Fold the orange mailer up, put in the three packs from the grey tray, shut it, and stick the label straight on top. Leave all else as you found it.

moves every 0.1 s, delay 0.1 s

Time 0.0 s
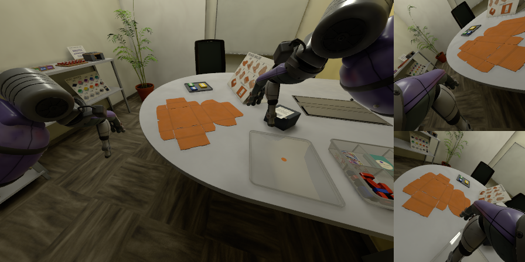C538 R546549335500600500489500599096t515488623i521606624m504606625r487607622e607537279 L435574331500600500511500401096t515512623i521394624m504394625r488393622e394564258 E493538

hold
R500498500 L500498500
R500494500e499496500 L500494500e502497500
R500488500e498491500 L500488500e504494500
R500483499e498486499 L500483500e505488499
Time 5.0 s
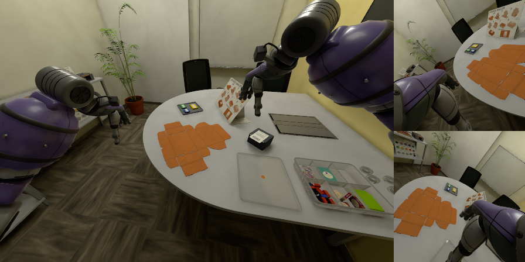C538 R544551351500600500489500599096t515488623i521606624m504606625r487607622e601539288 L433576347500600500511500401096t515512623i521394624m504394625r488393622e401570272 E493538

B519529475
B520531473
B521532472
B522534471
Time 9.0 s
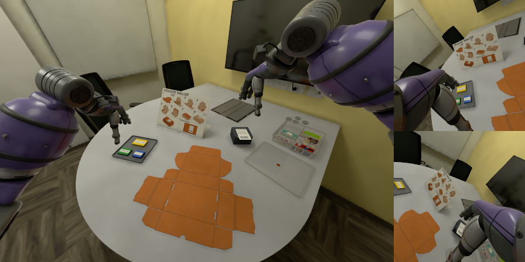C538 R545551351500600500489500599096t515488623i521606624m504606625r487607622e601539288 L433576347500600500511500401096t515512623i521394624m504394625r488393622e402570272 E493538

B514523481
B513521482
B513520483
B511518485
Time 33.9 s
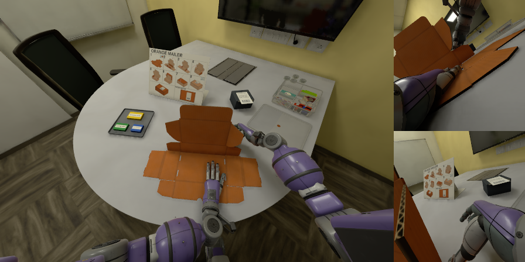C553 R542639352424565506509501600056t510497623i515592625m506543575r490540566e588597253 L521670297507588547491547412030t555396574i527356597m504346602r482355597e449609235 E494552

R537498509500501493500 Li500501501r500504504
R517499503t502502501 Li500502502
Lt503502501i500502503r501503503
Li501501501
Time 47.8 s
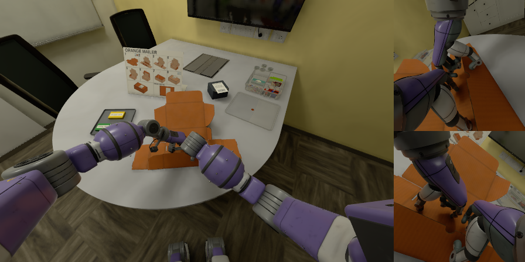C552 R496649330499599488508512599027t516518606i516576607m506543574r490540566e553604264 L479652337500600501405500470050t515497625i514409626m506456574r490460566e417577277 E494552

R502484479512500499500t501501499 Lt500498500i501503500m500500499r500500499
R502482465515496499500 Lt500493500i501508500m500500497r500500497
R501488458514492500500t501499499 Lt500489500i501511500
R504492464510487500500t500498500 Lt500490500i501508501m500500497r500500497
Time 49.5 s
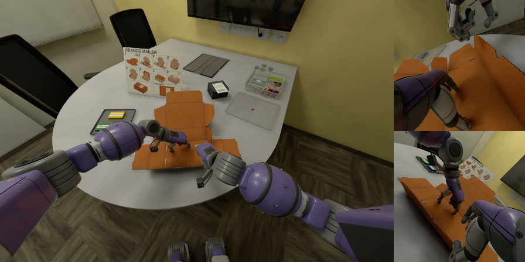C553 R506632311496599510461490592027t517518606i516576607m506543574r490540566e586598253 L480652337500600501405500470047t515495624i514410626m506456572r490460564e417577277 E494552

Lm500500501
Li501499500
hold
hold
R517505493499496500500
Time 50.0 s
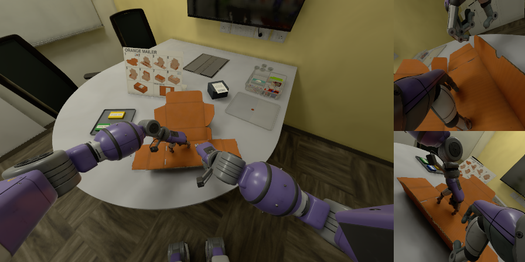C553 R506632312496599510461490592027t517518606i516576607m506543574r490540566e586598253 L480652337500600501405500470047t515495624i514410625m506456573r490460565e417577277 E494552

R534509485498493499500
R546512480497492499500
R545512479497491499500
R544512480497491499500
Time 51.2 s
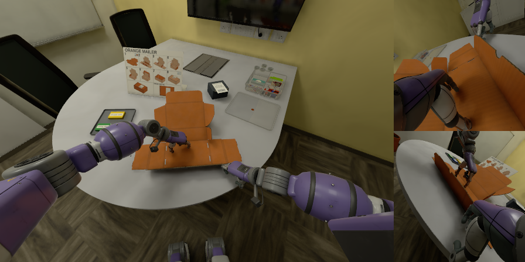C553 R540653303498600503430496572027t517518606i516576607m506543574r490540566e614572248 L480652337500600501405500470047t515495624i514410625m506456573r490460565e417577277 E494552

R497493533504483500500
R492494529506482500500
R488495526507481499500i499501500
R484496521508482499500e491494528
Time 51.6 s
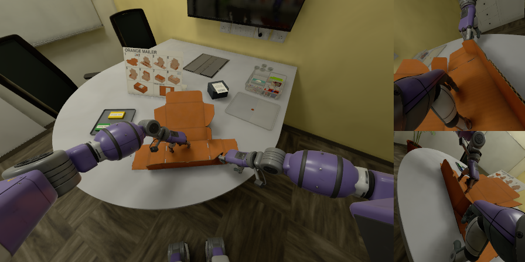C553 R537651316497599510414492551027t517518606i516576607m506543574r490540566e612568261 L479652337500600501405500470047t515495624i514410625m506456573r490460565e417577277 E494552

R481498516508482499500
R480499511508482498500
R479499506508482497500
R480501500507482497500i499502500
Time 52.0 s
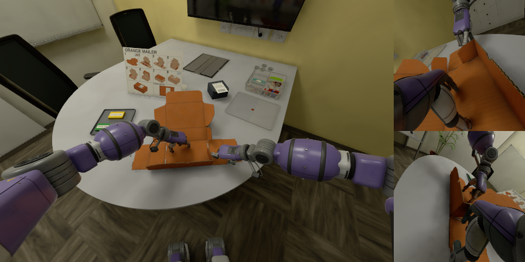C553 R529649321495598521404490526027t517518606i516576607m506543574r490540566e608567270 L480652337500600501405500470047t515495624i514410625m506456573r490460565e417577276 E494552

R481503496505482496500
R485504493502485496500
R490504492501489497500
R493505490500493499500
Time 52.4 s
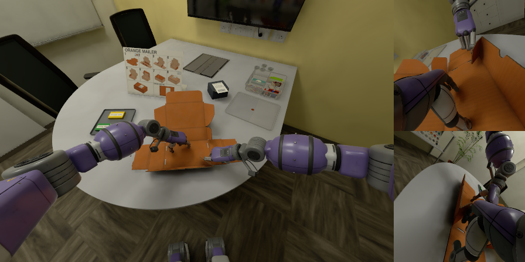C553 R524650319495597524400493507028t517518606i516577607m506543574r490540566e605567275 L480652337500600501405500470047t515495624i514410625m506456573r490460565e417577276 E494552

R497504493
R510499507497504500500i500499500
R524492521496509501500
R537489518493511502500
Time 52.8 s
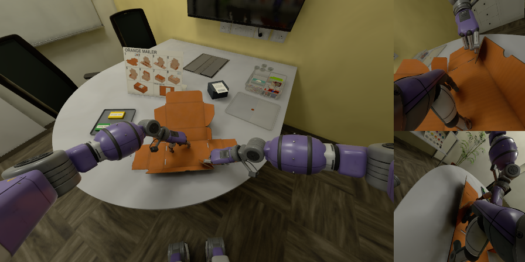C553 R527650320495597522401493509027t517518606i516577607m506543574r490540566e605565275 L480652337500600501405500470047t515495624i514410625m506456573r490460565e417577277 E494552

R541491507491510502500
R538493514490507502500
R528494530491504503500
R520493544493501505500
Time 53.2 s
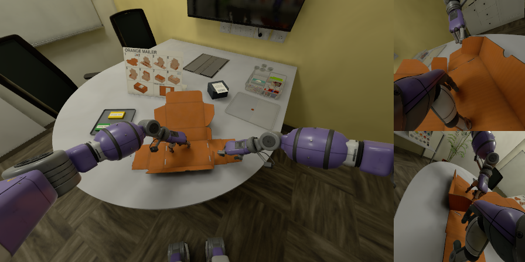C552 R542646327494599510402492520027t517518606i516576607m506543574r490540566e609561273 L479652337500600501405500470047t515495624i514410625m506456573r490460565e417577277 E494552

R517495548494500506500
R521505540495500505500
R523515527497500503500e479513514
R518515514e487508509
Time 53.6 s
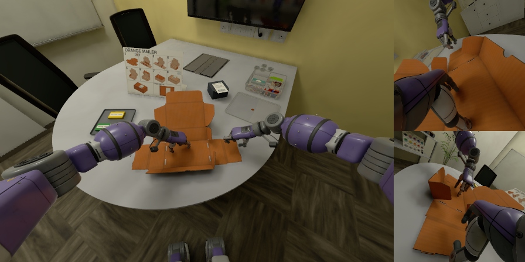C553 R550648341486599503403486520027t517518606i516576607m506543574r490540566e601568279 L480652337500600501405500470047t515495624i514410625m506456573r490460565e417577277 E494552

hold
hold
hold
R501510501
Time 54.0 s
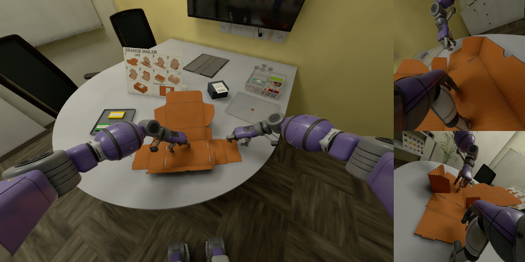C553 R552649343486599503403486520027t517518606i516576607m506543574r490540566e600568280 L480652337500600501405500470047t515495624i514410625m506456573r490460565e417577277 E494552

R502518501
R501520500
R500515501
R498510500
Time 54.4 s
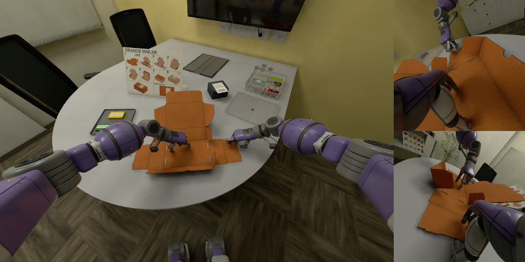C553 R552655343486599503403486520027t517518606i516576607m506543574r490540566e597571280 L480652337500600501405500470047t515495624i514410625m506456573r490460565e417577277 E494552

R497504501
R494503500t499499500
R491503500
R490503500
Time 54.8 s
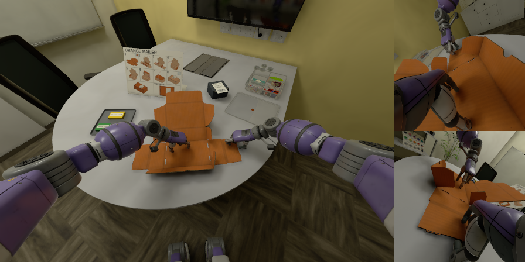C553 R550656343487599503403487521027t516517606i516576607m506543574r490540566e596572280 L480652337500600501405500470047t515495624i514410625m506456573r490460565e417577277 E494552

R490502500
R492500500
R492497499
R493495500
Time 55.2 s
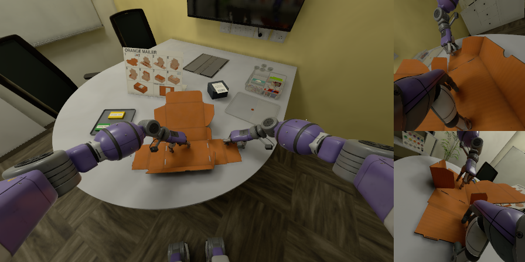C553 R549656343488599504403487520030t515515607i516576607m506543574r490540566e596572281 L479652337500600501405500470047t515496624i514410625m506456573r490460565e417577277 E494552

R492492500t502503499
R492492500499500501500
R491491500t503505498
R488487500
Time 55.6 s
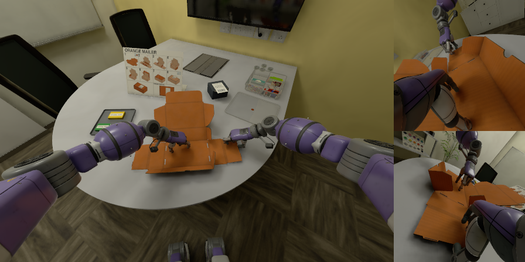C553 R548653343487599503403487521031t515514608i516576607m506543574r490540566e597571280 L479652337500600501405500470048t515496624i514411625m506456573r490460565e416577276 E494552

R485481499t503506497
R481479499e507487503
R480481499t502505497
R476484499
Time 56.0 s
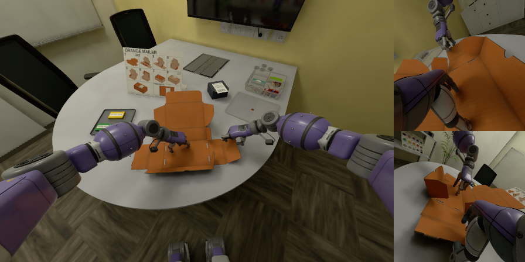C552 R543644343487599503403487520027t516518606i516576607m506543574r490540566e600565281 L479652337500600501405500470048t515497624i514412625m506456573r490460565e416577276 E494552

R475488498
R474491498
R478491499
R498489500t500499500
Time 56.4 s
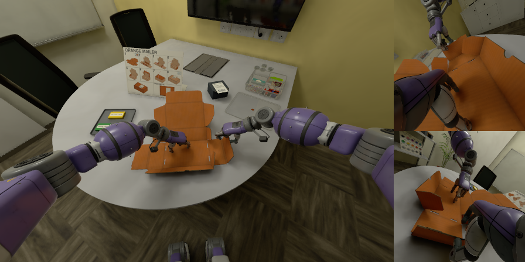C553 R534639341487599503403487520024t518521605i516576607m506543574r490540566e600564283 L479652337500600501405500470048t515497624i514411625m506456573r490460565e417577276 E494552

R521487502t500498500
R534494504t499497501
R535503504e508497492
R522506502t499498501
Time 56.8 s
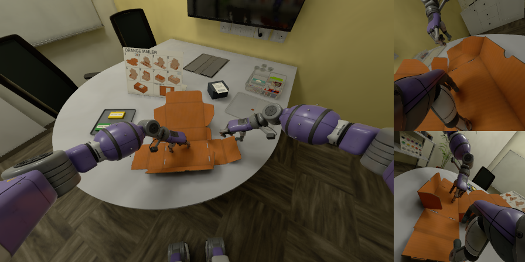C553 R543636342487599503403486521026t517519606i516576607m506543574r490540566e603562280 L479652337500600501405500470048t515497624i514411625m506456573r490460565e417577276 E494552

R510503502
hold
hold
R500501501
R500501498 L499512495 B503500500
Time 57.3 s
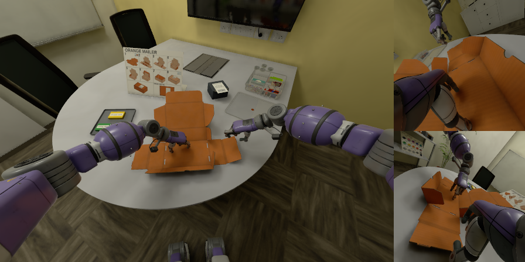C553 R547637342487599503403486521027t516518607i516576607m506543574r490540566e604562279 L479652337500600501405500470048t515497624i514411625m506456573r490460565e417577276 E494552

R501501495 L499512491 B506500500
R501501494 L499512489 B508500500
R500501493 L499512489 B509500500
R501501494 L499512491 B507500500
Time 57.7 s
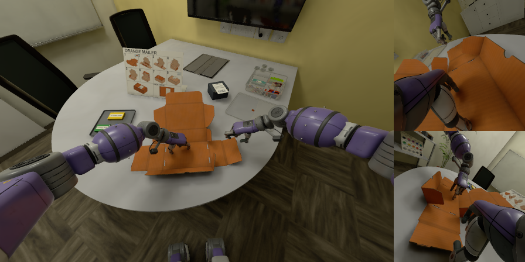C553 R547637340487599503403486521027t516518607i516576607m506543574r490540566e606561277 L480652334500600501405500470048t515497624i514411625m506456573r490460565e415577275 E494552

hold
hold
hold
hold
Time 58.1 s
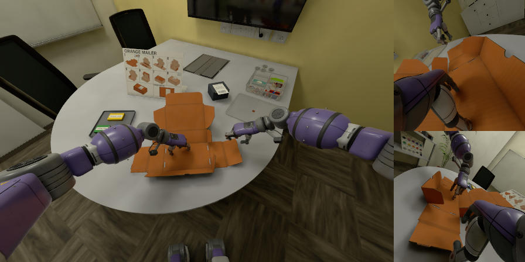C553 R548638339487599503403486521027t516518607i516576607m506543574r490540566e607561277 L480652334500600501405500470048t515497624i514411625m506456573r490460565e414577275 E494552

hold
L500501501500500500500
Re499507496
Re498514492
Re497518490 Lt500501500i500499500m500500501r500500501
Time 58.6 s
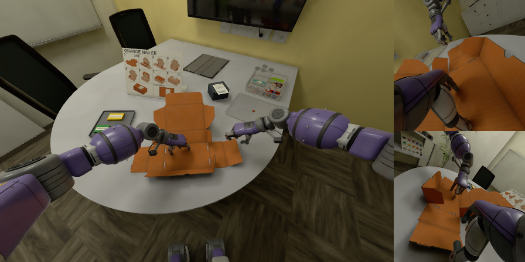C553 R548637339487599503403486521027t516518607i516576607m506543574r490540566e607562276 L480652333501600501405501470049t515497624i515410626m506456573r490460565e414577274 E494552

Re496519490 Lt499501500
Re495519490 Li500499500m500500501
Re493519491
Re492520491 Li500499500
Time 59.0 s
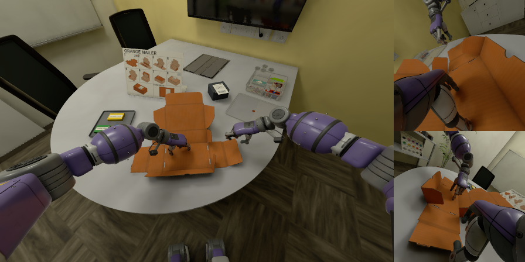C553 R548637339487599503403486521027t516518607i516576607m506543574r490540566e605569272 L480652333500600501405500470051t515498624i515409626m506456574r490460566e414577274 E494552

Re490521491
Re488522491
Re486522491
R499501500e484523492
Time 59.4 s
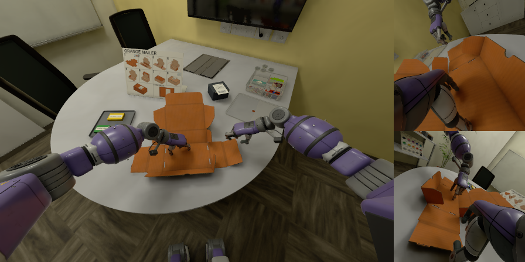C553 R548637339486599503403486521027t516518607i516576607m506543574r490540566e601578268 L480652334500600501405500470051t515498624i515408626m506456574r490460566e414577274 E494552

Re483522493
Re486517495
R500500500
Lt501499500
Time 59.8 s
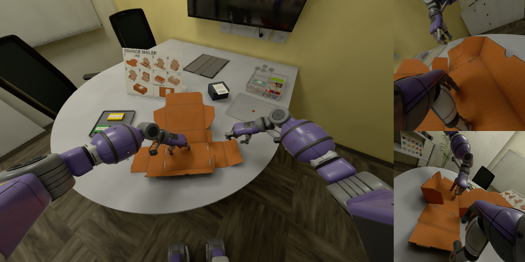C553 R548637339486599503403486521027t516518607i516576607m506543574r490540566e595586265 L480652333500600501405500470051t514499624i515408626m506456574r490460566e414577274 E494552

hold
hold
R503501499497506503500t499495503i499504503 L500490500499497499500
R507502499494513506500t499491511i499510512 L501480499498493497500i499499499
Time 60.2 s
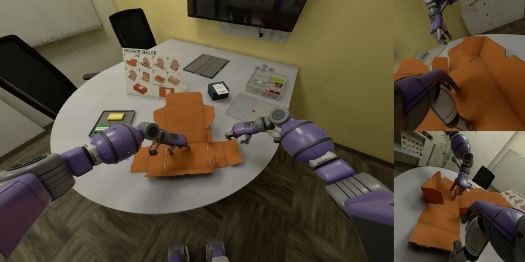C553 R548637338485599502404485524029t516516607i516578608m506543574r490540566e595586264 L480651333500600500405501469051t515498624i515408626m506456574r490460566e413577274 E494552

R509503498492516507500t499488515i499513517 L501482499497488496500i500500499
R508503498492517507500t498485513i500516512 L501494498496484494500i500501500
R508503498492517508500t500483506i501514504 L502501499496483493500i501500500
R508503498493517508500t503484501i501510500 L501502499496483493500
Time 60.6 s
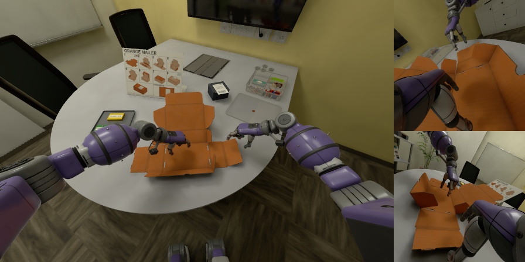C553 R551638337475597496414480547058t514498624i515598625m506543574r490540566e596588259 L480646333508600496413506450051t515498624i515408625m506456574r490460566e410576271 E494552

R508503498493516507500t501491499i500507498 L502502498496482494500
R508503498493516507500t500496499 L501502498496483494500
R509503498492516507500 L501502498496482494500e496504491
R508503497492516507500t499499500 L501502498496483493500i499500500
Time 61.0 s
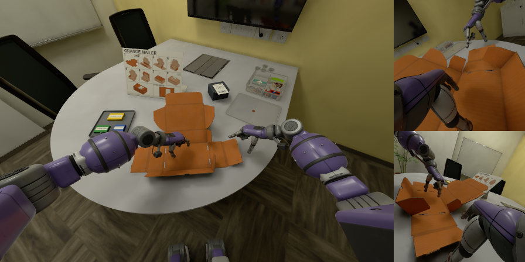C553 R554639337463593493430477568069t516488623i515602625m506543574r490540566e597589254 L481647332518598494429509430051t515498624i516408625m506456574r490460566e408578267 E494552

R508503497492517507500 L502502497496482493500
R508503497493516507500 L501502497495482494500
R508503497493516508500 L501501498496483494500
R508503498493516508500 L502502498496483494500
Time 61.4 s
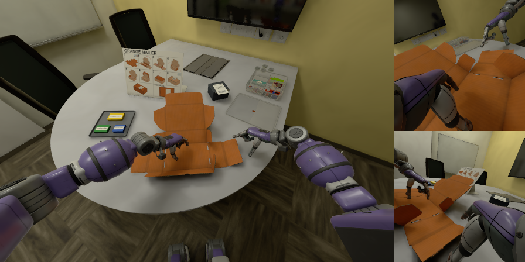C553 R557640336452587493450479584070t515488623i515601625m506543574r490540566e598590248 L482647331529596494450510414051t515498624i515408625m506456574r490460566e407583261 E494552

R508504497492517507500 L502503497496482493500
R507502497493516506500 L502502497496483494500
R504501498495510504500 L501501498497489496500
hold
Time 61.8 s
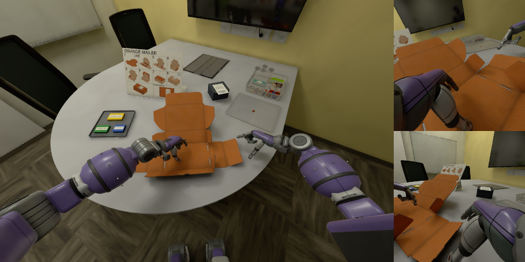C553 R559641335443582496470484594070t515488623i515601625m506543574r490540566e599591244 L483648330537593496469508405051t515498624i515408625m506456574r490460566e409588256 E494552

R500501500
R500501500 L500501500
hold
hold
R500500499
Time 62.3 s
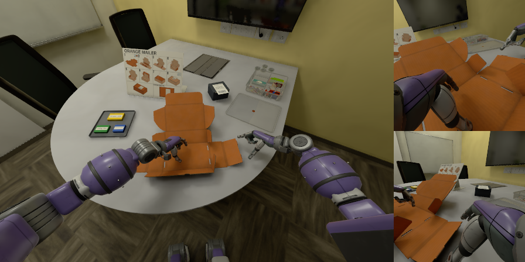C553 R559641335443582496471485594070t515488623i515601625m506543574r490540566e599591243 L483648330538593496471508405051t515498624i515408625m506456574r490460566e409589255 E494552

R500500498
hold
hold
hold
R503501499497506503500 L501501499499493497500
